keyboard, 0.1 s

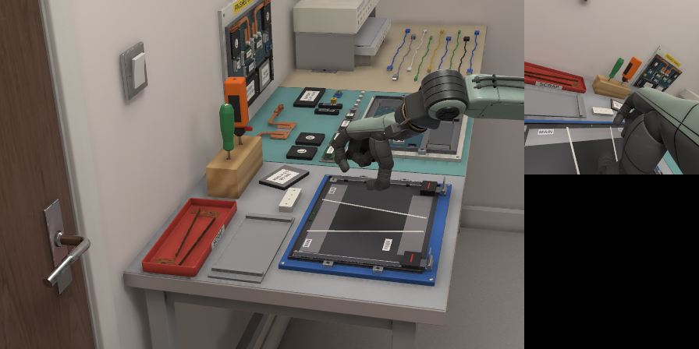R 152 655 1388, -21 98 7, -60 -18 78, 33, tips 21 20 133, 21 92 134, 8 52 89, -13 48 79. Base. Camera 753, -2 42 91, 100 5 0

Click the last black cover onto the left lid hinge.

> a5 r4 w8 i1 q3
